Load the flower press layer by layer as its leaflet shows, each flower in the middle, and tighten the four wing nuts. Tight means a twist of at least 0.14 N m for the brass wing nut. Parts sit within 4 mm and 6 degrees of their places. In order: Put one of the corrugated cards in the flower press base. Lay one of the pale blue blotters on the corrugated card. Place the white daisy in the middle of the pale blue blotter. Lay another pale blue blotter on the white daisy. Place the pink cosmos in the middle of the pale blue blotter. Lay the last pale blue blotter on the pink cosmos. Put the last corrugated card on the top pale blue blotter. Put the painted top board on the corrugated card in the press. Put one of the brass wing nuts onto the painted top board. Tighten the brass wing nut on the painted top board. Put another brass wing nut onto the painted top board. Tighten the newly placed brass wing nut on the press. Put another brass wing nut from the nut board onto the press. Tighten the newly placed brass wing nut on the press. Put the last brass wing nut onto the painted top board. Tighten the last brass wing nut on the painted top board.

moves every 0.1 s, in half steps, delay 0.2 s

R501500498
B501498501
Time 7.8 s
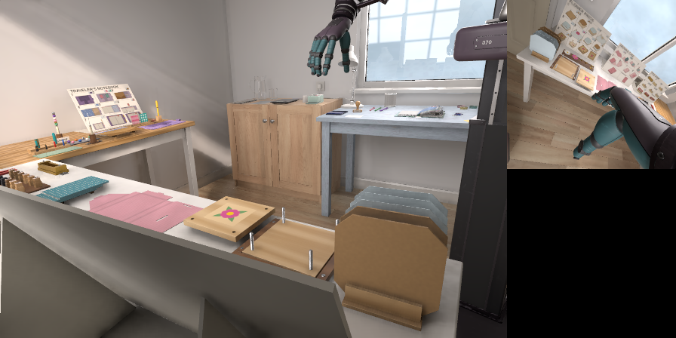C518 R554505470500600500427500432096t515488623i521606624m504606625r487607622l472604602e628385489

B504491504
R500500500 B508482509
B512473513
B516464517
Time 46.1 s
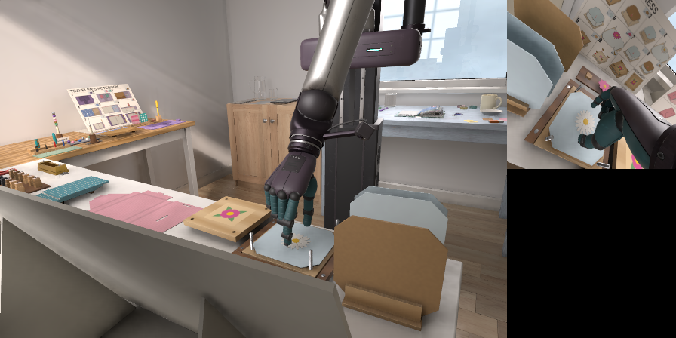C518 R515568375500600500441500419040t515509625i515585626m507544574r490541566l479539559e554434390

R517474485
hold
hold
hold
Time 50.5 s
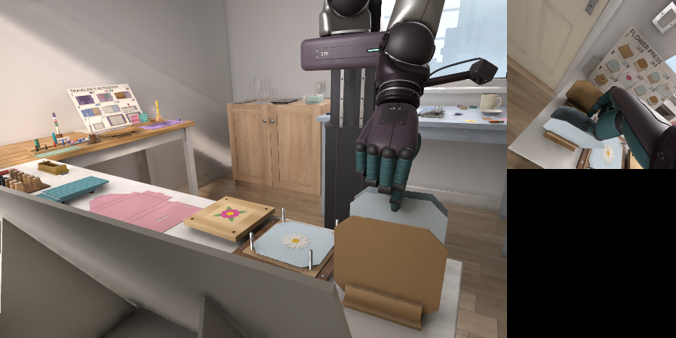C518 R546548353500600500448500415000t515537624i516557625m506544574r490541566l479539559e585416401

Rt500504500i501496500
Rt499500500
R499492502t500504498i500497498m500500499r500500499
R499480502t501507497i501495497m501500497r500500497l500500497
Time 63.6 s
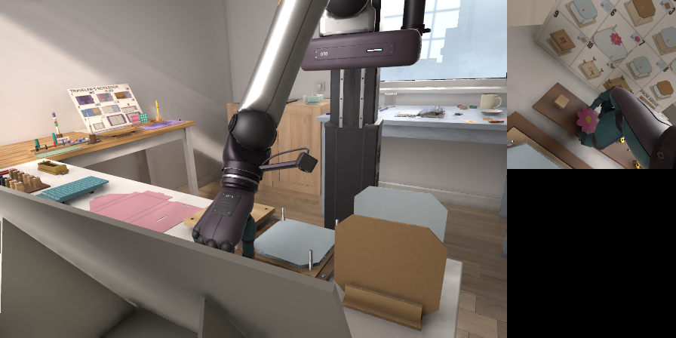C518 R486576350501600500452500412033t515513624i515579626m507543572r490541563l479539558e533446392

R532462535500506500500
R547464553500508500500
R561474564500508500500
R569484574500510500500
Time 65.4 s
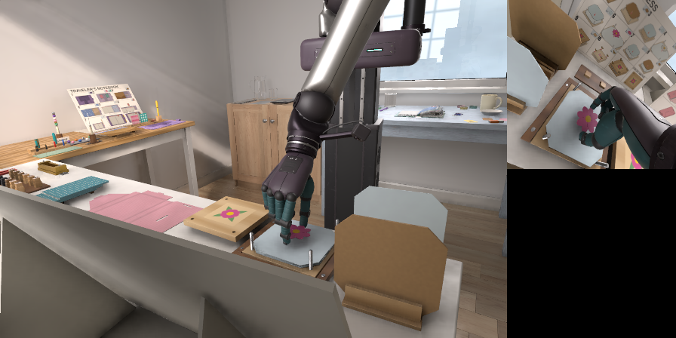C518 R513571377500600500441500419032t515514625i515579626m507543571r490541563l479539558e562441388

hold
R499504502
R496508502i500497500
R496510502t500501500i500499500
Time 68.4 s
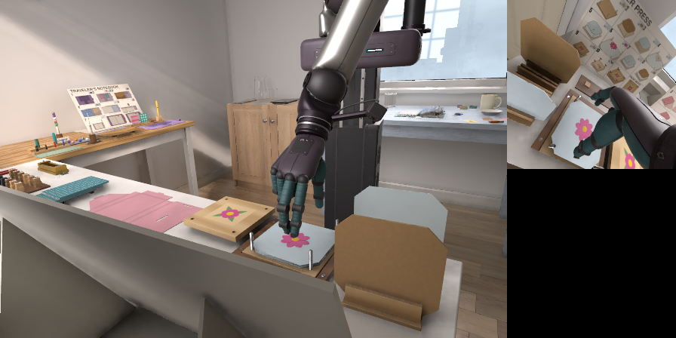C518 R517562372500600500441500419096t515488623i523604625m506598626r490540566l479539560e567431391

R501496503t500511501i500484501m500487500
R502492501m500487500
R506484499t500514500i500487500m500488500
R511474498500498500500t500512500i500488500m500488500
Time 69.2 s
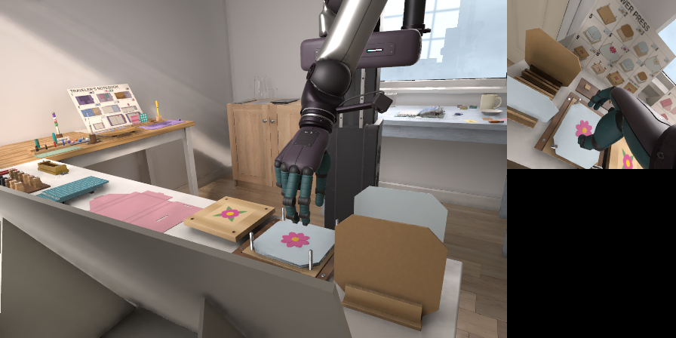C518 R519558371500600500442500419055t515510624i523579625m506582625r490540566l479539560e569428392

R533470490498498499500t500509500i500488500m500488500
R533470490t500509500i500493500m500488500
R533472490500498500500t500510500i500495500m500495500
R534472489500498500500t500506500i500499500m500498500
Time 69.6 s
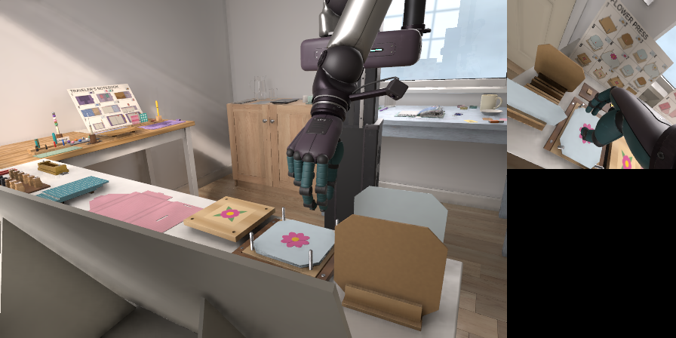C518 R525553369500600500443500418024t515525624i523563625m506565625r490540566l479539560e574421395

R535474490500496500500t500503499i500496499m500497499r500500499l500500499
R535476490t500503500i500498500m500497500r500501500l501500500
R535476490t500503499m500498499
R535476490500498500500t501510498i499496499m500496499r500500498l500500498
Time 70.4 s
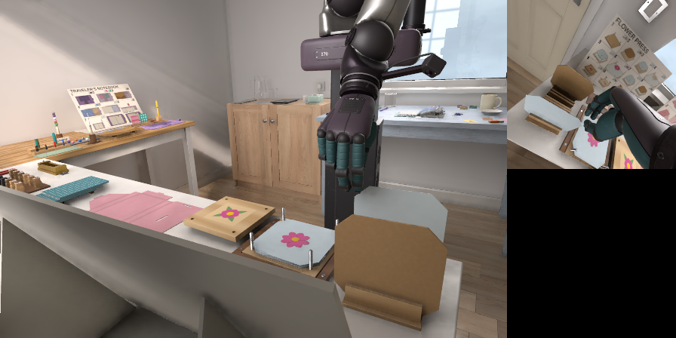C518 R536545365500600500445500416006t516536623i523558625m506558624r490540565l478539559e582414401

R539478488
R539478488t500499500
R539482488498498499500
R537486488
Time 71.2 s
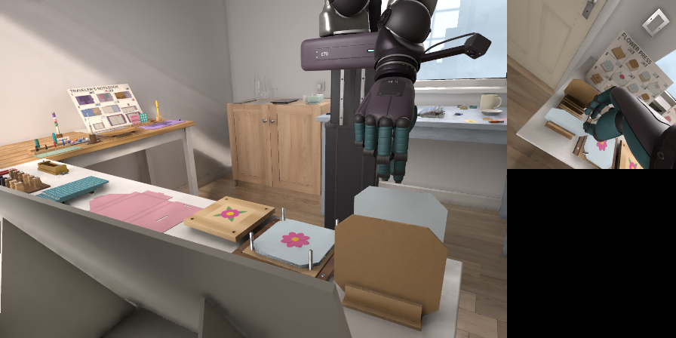C518 R549540360500600500448500415011t515534624i524560626m506560625r490540566l478539559e592409408

hold
hold
hold
hold
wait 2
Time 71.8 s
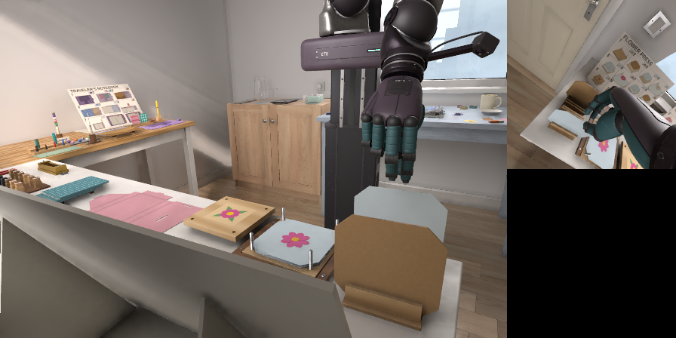C518 R550539359500600500448500415011t515534624i524560626m506560625r490540566l478539559e594410409

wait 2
R499508502
R499518502
R499532502e512534482
R499542502
R498540503
R498532503
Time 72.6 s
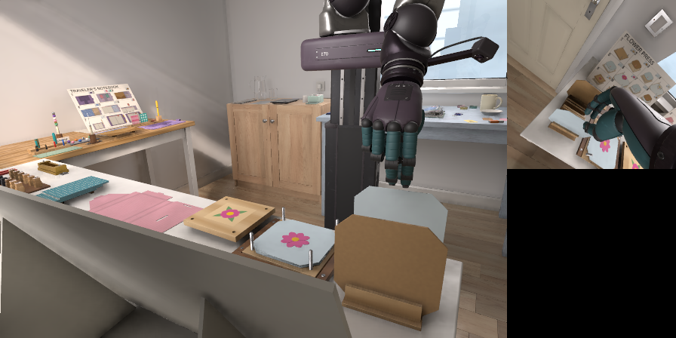C518 R550542359500600500448500415011t515534624i524560626m506560625r490540566l478539559e594412407

R498520503
R499508502
hold
hold
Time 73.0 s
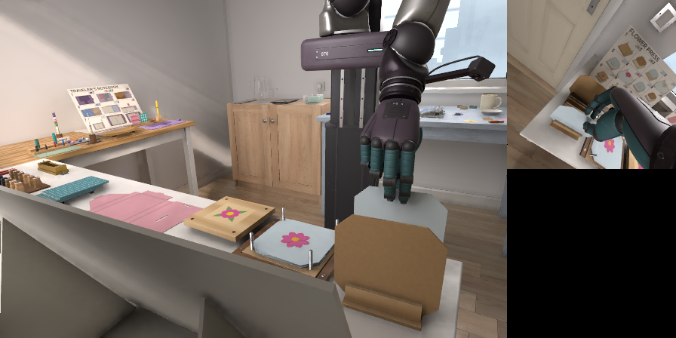C518 R550548359500600500448500415012t515534624i524560626m506560625r490540566l478539559e595418404

Rt500505500i500494500m500495500
hold
Rt500505500i500494500m500495500
Rt500505500i500494500m500495500
R499496502t500505500m500495500
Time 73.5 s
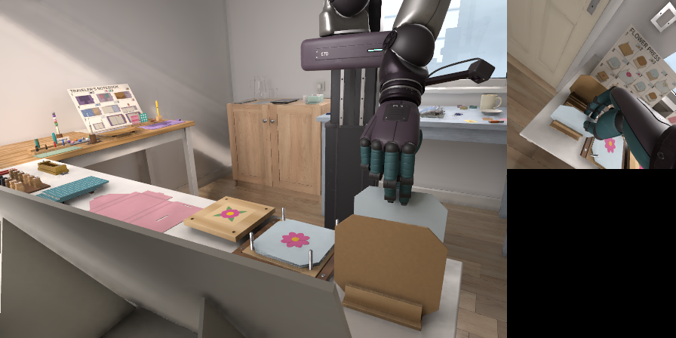C518 R550548359500600500448500415004t515537624i524556626m506556625r490540566l478539559e596418404

R499486502t500502499i499497499m500499499
R498472503498502499500t501508497i498496498m500498498r500500499l501500499
R494454508496512495500t502514494i498495497m500495496r500500497l501500497
R490442512492528487500t502516493i499496497
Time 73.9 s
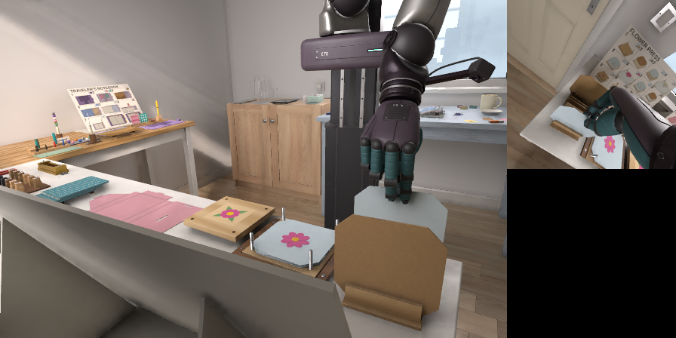C518 R550548359500600500448500415000t515539625i524552626m506553626r490540566l478539559e595418404

R478446522485552476500t502517494i499494498m499494498r500500497l501500497
R467460531478574464500t502515495i499493497r500500497l501501498
R457478539474592456500m499493497l500501498
R453490546472600455500r500500497l500500498
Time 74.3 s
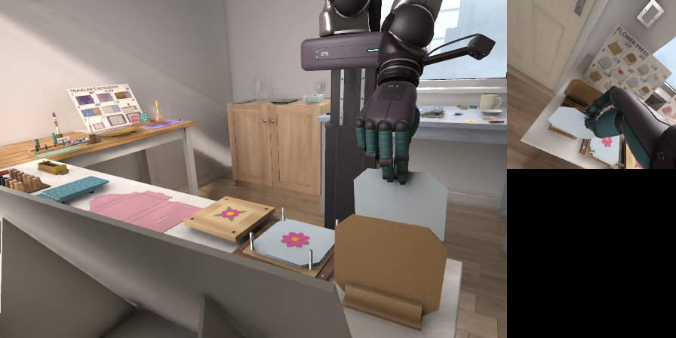C518 R548539361508599493433500426000t515541624i524552626m506553625r490540562l479539556e592408408

R452498547470600454500l500500498e448484492
R454504548472600455500r500501497l500501498
R455508550470600454500
R456510548472602452500
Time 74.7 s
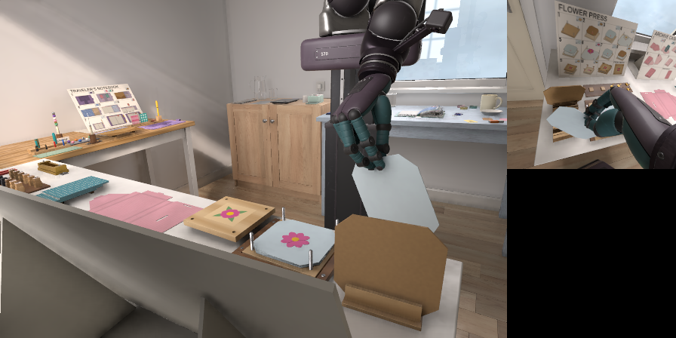C518 R543537366521593471407511465000t515540624i525551626m506552625r491540559l479540553e585405408

R458512549472602452500r499501499l500501499
R459514547472602452500
R462516547470600454500
R463518545470600454500r500501499e381502498
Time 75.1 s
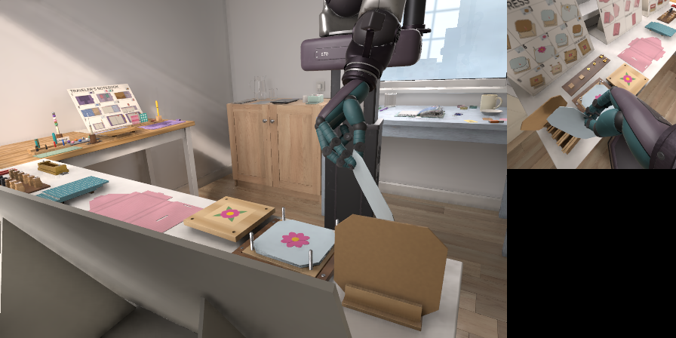C518 R536538372519580443408535518000t515540624i525551626m506552625r490541557l479541552e571404406

R464520543470600454500e375508504
R465522542472600452500e368514511
R467526538470602451500e361520518
R469530537470602451500
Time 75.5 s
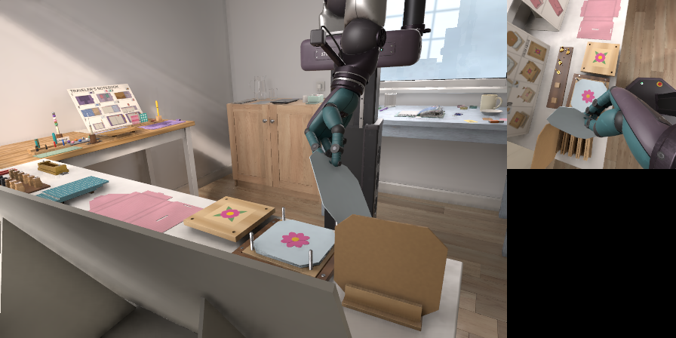C518 R529541379499565424443561554000t515540624i525551626m506552625r490542556l478542551e552404406

R475532531470598454500
R478534526473592458500
R486530517478574464500
R491524511483554475500
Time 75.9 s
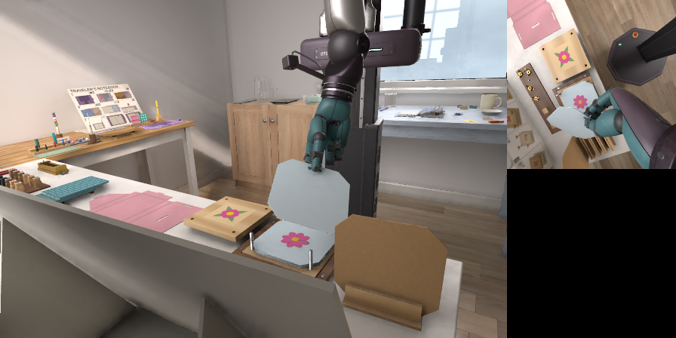C518 R522546385466555424503581558000t515540624i525551626m506552625r490542556l478542551e524410412

R496514507491532485500
R499506504
hold
R502498501498500499500
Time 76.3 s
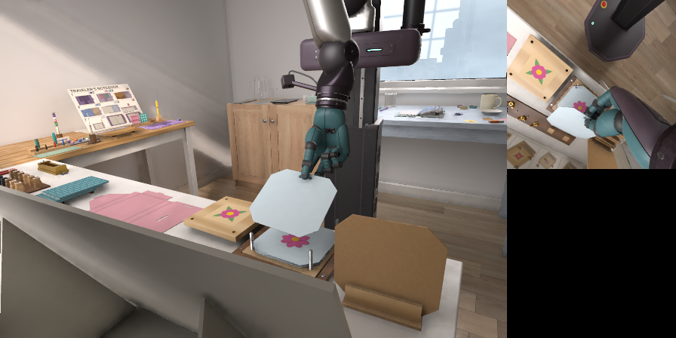C518 R520550387452554431530584546000t515540624i525551626m506552625r490542556l478542551e514414415

hold
hold
hold
Rt503515495m500492496r500501500
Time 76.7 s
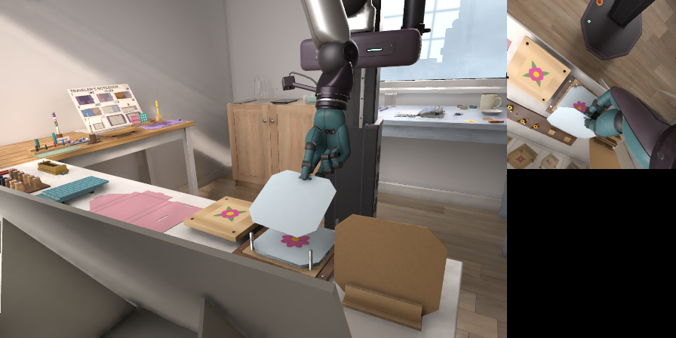C518 R520550387451554432532584544000t515540624i525551626m506552625r490542556l478542551e513415416

hold
hold
hold
R501514506498500499500
R503528507496498495500
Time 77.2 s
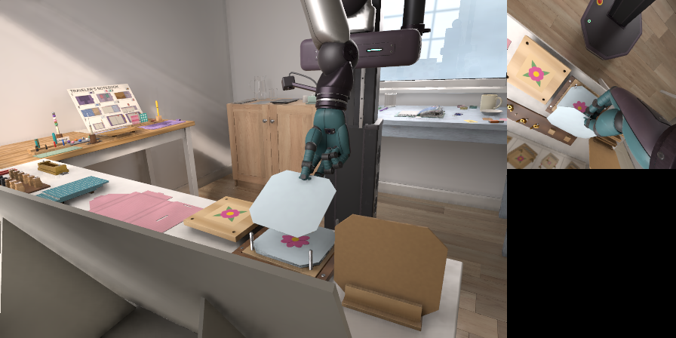C518 R520550387451554432532584544000t515540624i525551626m507552625r490543556l478542551e513415416

R502546508494498491500
R501552506494498491500e445566507
R498552503494498494500e458564501
R497546498
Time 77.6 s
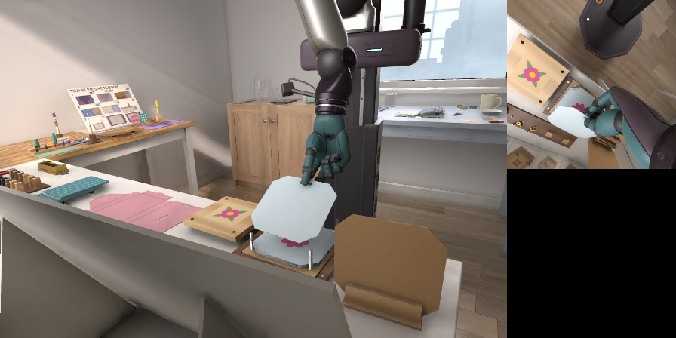C518 R520554388453554431533584543000t515540624i525551626m507552625r490543556l478542551e508420416

R498542499
R502540504
R505540511
R505538511
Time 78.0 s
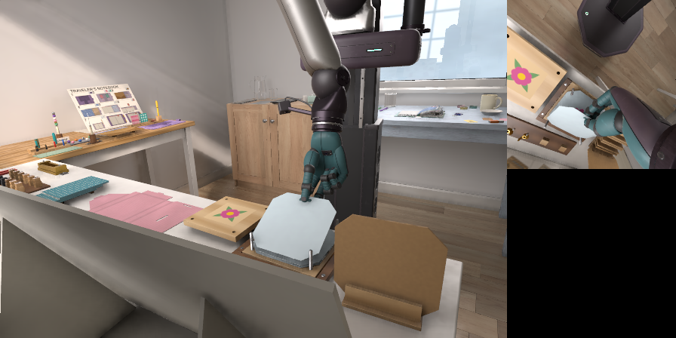C518 R520562387455554429535584541000t515540624i525551626m507552625r490543556l478542551e503429416

R505532511
R504524508
hold
R502506504
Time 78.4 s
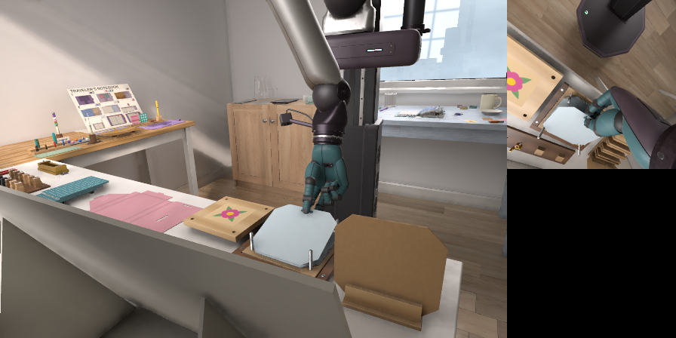C518 R521568388455554429535584541000t515541624i525551626m507552625r490543556l478542551e500437415

R501502503
hold
Ri497494498m498491495
hold
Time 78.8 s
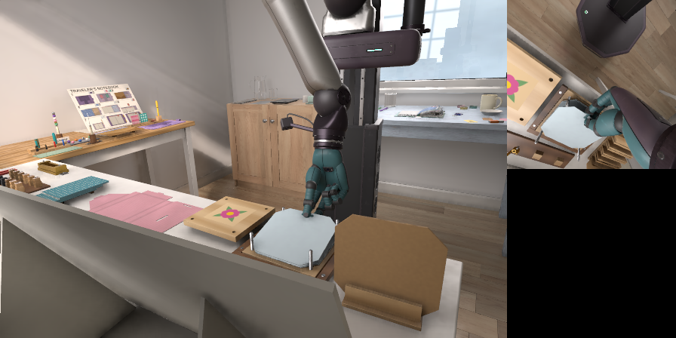C518 R521570389455554429535584541000t515541624i525551626m507552625r490543556l478542551e500439415

Rt501507498i499497499m499495498
Rt501500500i501499500m501500500
Rt500498500i501503500m501502500
Rt500496500i500504500m501504500
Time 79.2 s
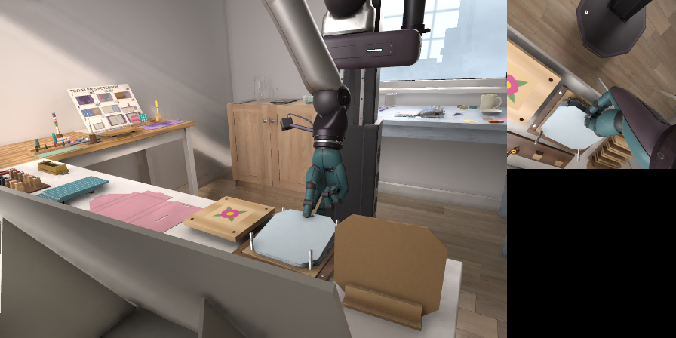C518 R521570389455554429535584541000t515541624i524552626m506553625r490543556l478542551e500440415

Rt500493500i501509500m500507500r500499502l500499501
Rt500493499i500506498r500498504l500498504
Rt500497499i500509499r500499503l500499503
Ri499503499m499501499r500499506l501499506
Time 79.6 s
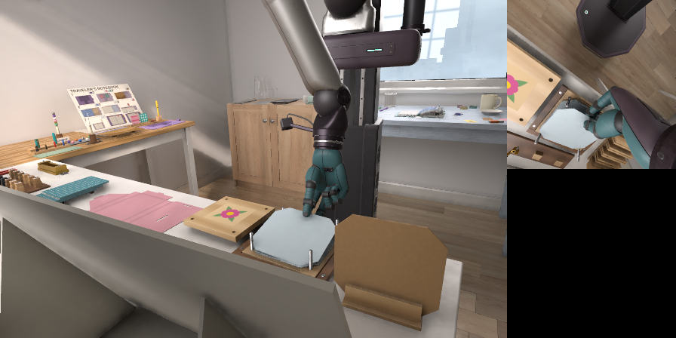C518 R521570389455554429535584541008t515534625i525557627m507559626r490542557l478541552e500439415

Rt500501500
Rr500499505
Ri500499500r500500502
R502498504r500500502l500500501
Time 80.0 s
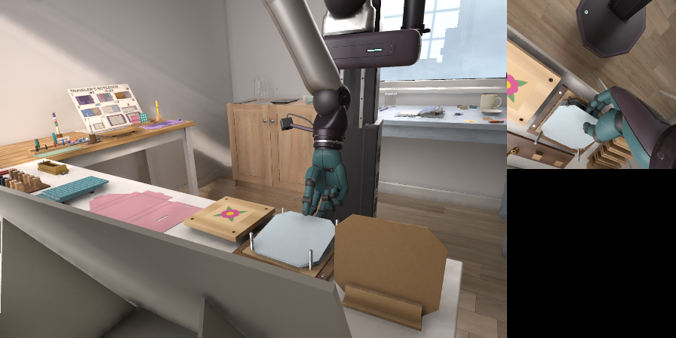C518 R521570389455554429535584541013t515533624i524561625m506561625r490541564l479539558e500439415

R506500509r500500501
R511500519
R518500527500498500500
R522496532501492503500
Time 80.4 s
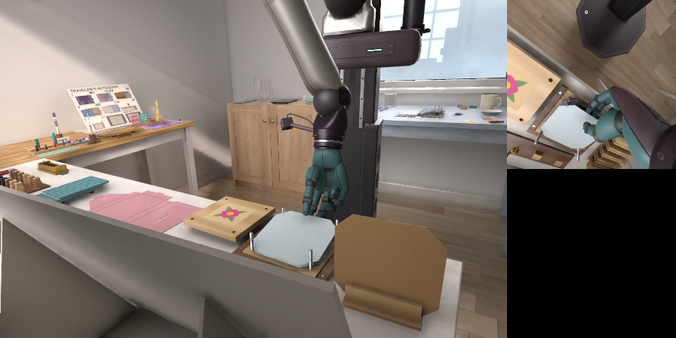C518 R521570389455554429535584541012t515533624i524560625m506561625r490540566l479539559e500440415

R523488520503478509500e524490478
R520476499507454519500e556464458
R514464471512432529500
R509456451513414538500
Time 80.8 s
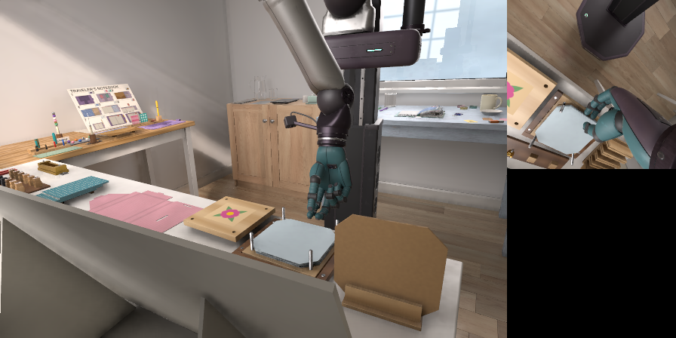C518 R525570393457554427532584543012t515533624i524560625m506561625r490540566l479539560e500441415

R505450438515406543500
R505450431515402546500e636422453
R504448428516402549500e642428462
R506448425515402550500e644438471
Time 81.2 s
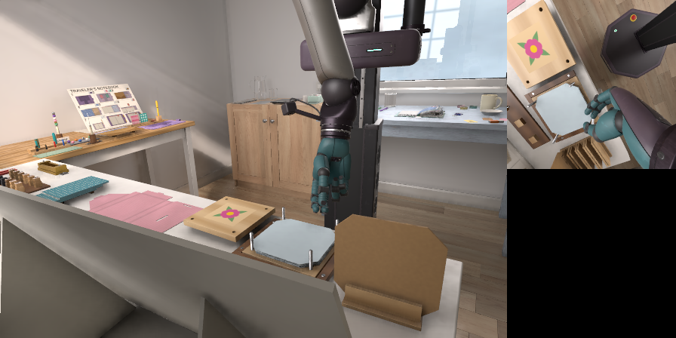C518 R527564386482554418494583555012t515533624i524560625m506561625r490540566l479539560e515430405

R506448425516402552500
R507450423516404552500
R509452425518406553500
R509454425518408553500
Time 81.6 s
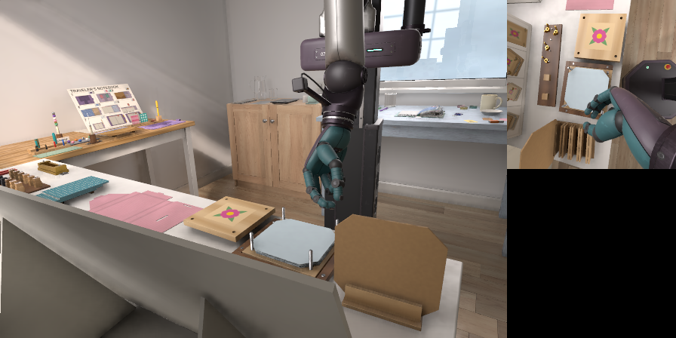C518 R529556374513561422442569544012t515533624i524560625m506561625r490540566l479539560e538419399

R509454425518408553500
R511454426520408554500
R512456424520410554500e604494509
R514458425521412555500e597500509
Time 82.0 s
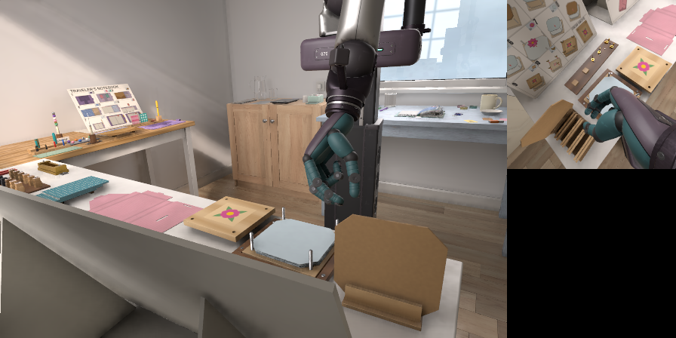C518 R531548361531577445408539503012t515533624i524560625m506561625r490540566l479539560e561413399

R516462424521412555500e580504510
R517464423524410554500e561504509
R516470424525410553500
R517478427526414551500
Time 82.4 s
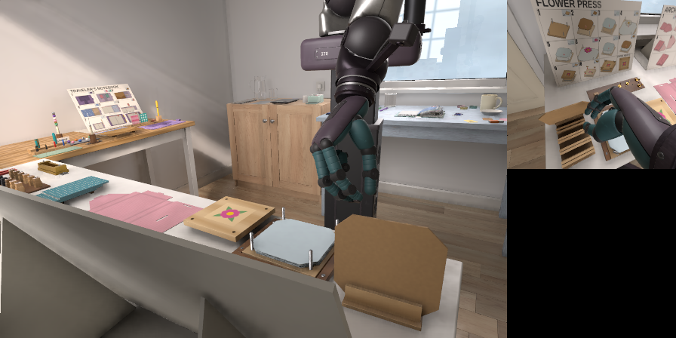C518 R533543350528591469408516464012t515533624i524560625m506561625r490540566l479539560e573412400

R514490439523426544500
R513498456517442535500
R508502474511462524500
R503500488
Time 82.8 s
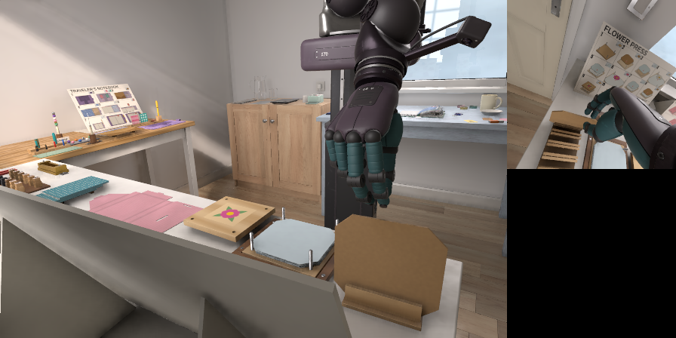C518 R535539339510599494434502425012t515533624i524560625m506561625r490540566l479539560e578414400

R501500496502492504500
hold
hold
hold
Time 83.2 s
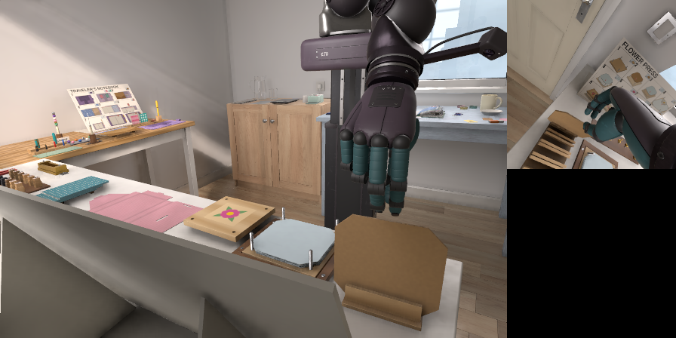C518 R536540335500600500448500415012t515533624i524560625m506561625r490540566l479539560e579415399

hold
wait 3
R501508506
R501520506
R503534507
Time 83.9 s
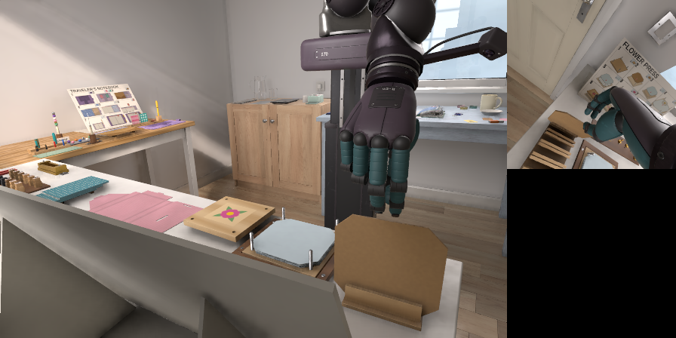C518 R536540335500600500448500415012t515533624i524560625m506561625r490540566l479539560e578415399

R502540504
R501538503
R498530503
hold
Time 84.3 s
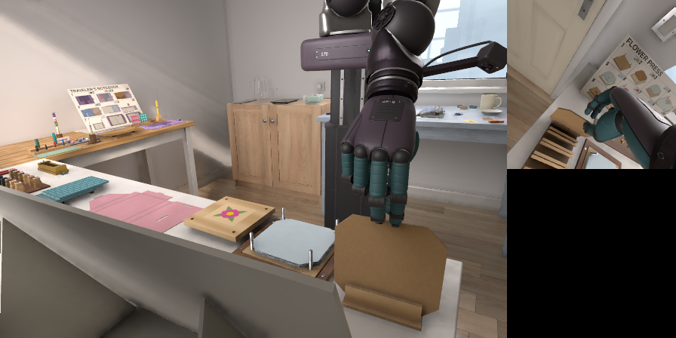C518 R536545335500600500448500415012t515533624i524560625m506561625r490540566l479539560e580421397

R501506503
hold
R501500503
hold
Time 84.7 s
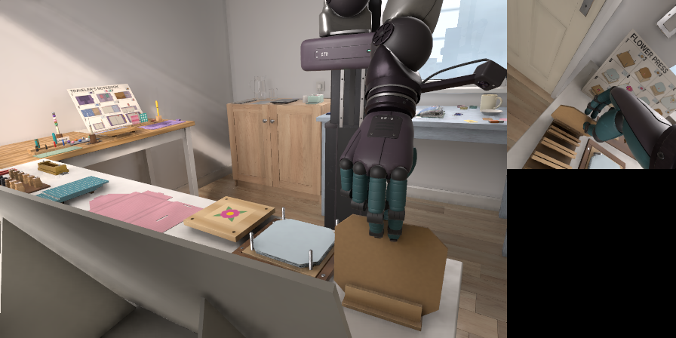C518 R536548336500600500448500415012t515533624i524560625m506561625r490540566l479539560e581423396

hold
Rt500504500i500495500m500496500
hold
Rt500504500i500495500m500496500
Rt500504500i500495500m500496500
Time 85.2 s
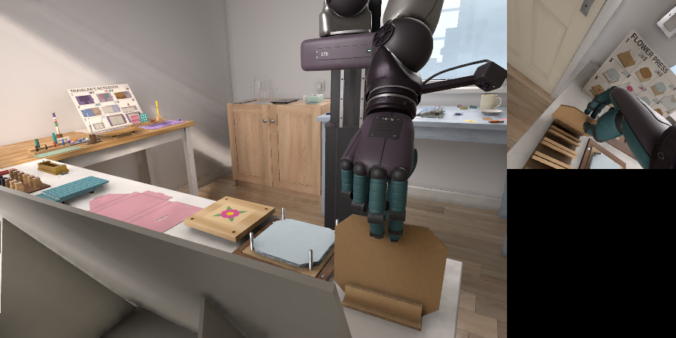C518 R536549336500600500448500415011t515534624i524559625m506560625r490540566l479539560e581423396

Ri500495500m500496500
Rt500504500m500496500
Rt500502499i499498499m500500499
Rt501508497i498496498m500498498r500500498l500500499
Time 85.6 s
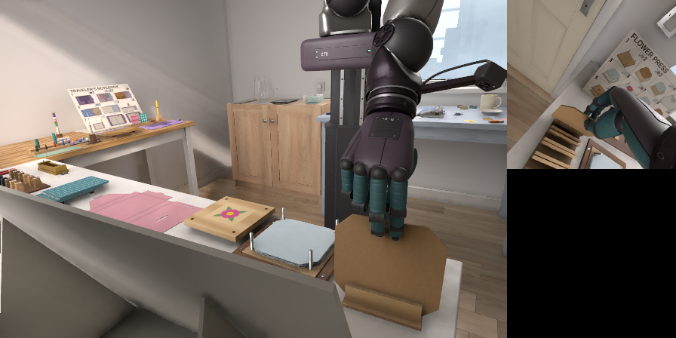C518 R536549336500600500448500415001t515538625i524553626m506554625r490540566l479539560e581423396

Rt501513495i498494497m500496497r500500497l500500497
Rt502514495i498492497m500495498l501500497
R499490502r500500497
R499478502m499495498r500500497l501501498
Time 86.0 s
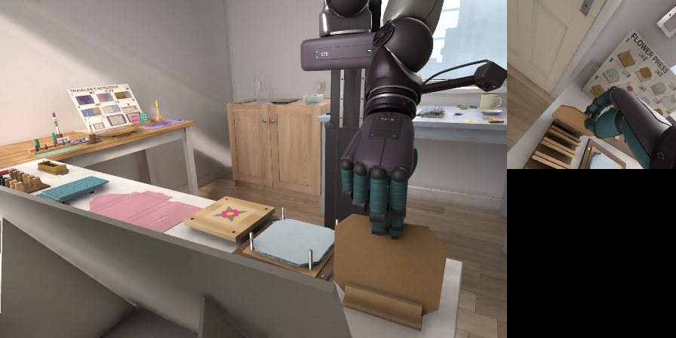C518 R536549336500600500448500415000t515539624i524553625m506554624r490540564l479540558e581423396

R497460508496508495500r500500497l500500498
R495444516491520489500r500500497l500500498
R487440530484542477500r500500497l500500498
R480452544478564464500
